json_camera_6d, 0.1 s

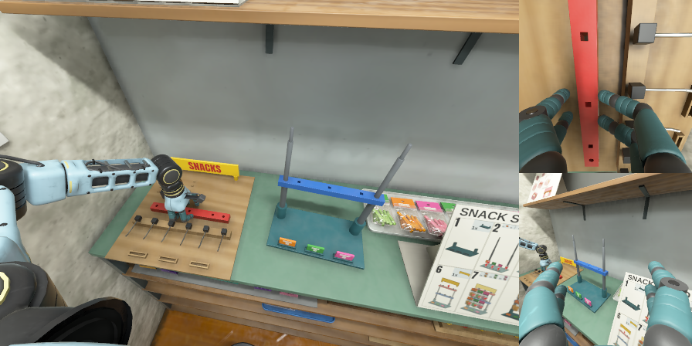R 451 156 240, -37 -63 68, 93 -27 26, 112, tips 19 -66 131, 19 66 131, -19 66 131, -19 -66 131. L -253 146 730, 0 70 72, -17 71 -69, 38, tips 19 -2 126, 19 -56 131, -19 -56 131, -19 -3 123. Base. Head 20 46. Camera 664, 0 -69 -72
{"right": {"position": [0.451, 0.156, 0.240], "rotation": [-0.022, -0.728, -0.686, 0.927, -0.272, 0.259], "gripper": 0.112, "thumb": [0.019, -0.066, 0.131], "index": [0.019, 0.066, 0.131], "middle": [-0.019, 0.066, 0.131], "ring": [-0.019, -0.066, 0.131]}, "left": {"position": [-0.253, 0.146, 0.730], "rotation": [0.986, 0.122, -0.117, -0.169, 0.706, -0.687], "gripper": 0.038, "thumb": [0.019, -0.002, 0.126], "index": [0.019, -0.056, 0.131], "middle": [-0.019, -0.056, 0.131], "ring": [-0.019, -0.003, 0.123]}, "base": [0.000, 0.000, 0.000], "head": [0.348, 0.804]}

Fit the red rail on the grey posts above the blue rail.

{"right": {"position": [0.451, 0.157, 0.240], "rotation": [-0.022, -0.727, -0.686, 0.927, -0.272, 0.258], "gripper": 0.112, "thumb": [0.019, -0.066, 0.131], "index": [0.019, 0.066, 0.131], "middle": [-0.019, 0.066, 0.131], "ring": [-0.019, -0.066, 0.131]}, "left": {"position": [-0.252, 0.148, 0.738], "rotation": [0.986, 0.123, -0.116, -0.169, 0.710, -0.684], "gripper": 0.038, "thumb": [0.019, -0.003, 0.126], "index": [0.019, -0.055, 0.131], "middle": [-0.019, -0.056, 0.132], "ring": [-0.019, -0.003, 0.122]}, "base": [0.000, 0.000, 0.000], "head": [0.348, 0.804]}
